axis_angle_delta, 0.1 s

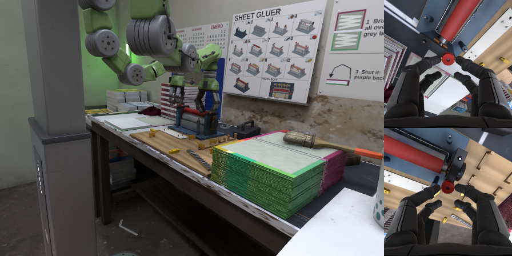R 502 11 1000, -4 -2 -100, 41 -91 0, 27, tips 18 -22 146, 18 21 146, -18 21 146, -18 -21 146. L 504 258 1000, -3 5 -100, -81 -58 0, 26, tips 19 21 146, 18 -21 147, -18 -21 146, -18 21 146. Base. Camera -251 -766 1185, 63 74 -25, 77 -64 5

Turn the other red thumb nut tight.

right position: 0.0 0.1 0.0; rotation: 0.07 0.07 -0.99 4.2; gripper: 1.9; thumb: 0.0 0.3 0.0; index: 0.0 -0.4 0.0; middle: 0.0 -0.3 0.0; ring: 0.0 0.3 0.0
left position: 0.1 0.1 0.0; rotation: -0.01 -0.01 -1.00 3.7; gripper: 1.9; thumb: 0.0 -0.4 0.0; index: 0.0 0.4 0.0; middle: 0.0 0.4 0.0; ring: 0.0 -0.3 0.0
base: 0.0 0.0 0.0
